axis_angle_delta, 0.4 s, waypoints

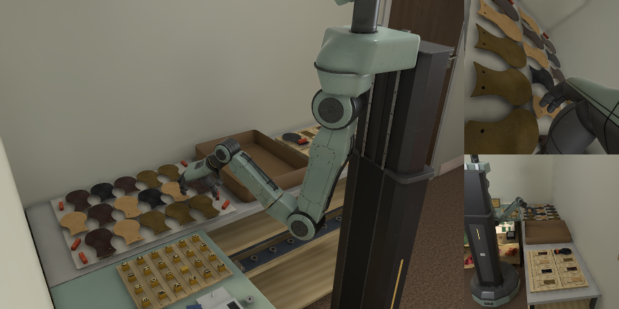R 356 -422 63, -18 -30 -94, 82 -58 3, 99, tips 20 -3 148, 31 115 150, 8 115 150, -14 48 80. Base. Camera 708 829 879, -32 -83 -45, -93 37 -2

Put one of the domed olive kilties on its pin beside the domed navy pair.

position: 0.1 0.1 -2.9; rotation: -0.36 -0.26 0.89 0.6; gripper: 9.9; thumb: 0.0 0.0 0.0; middle: 0.0 -0.1 0.0; ring: 0.0 0.0 0.0
base: 0.0 0.0 0.1
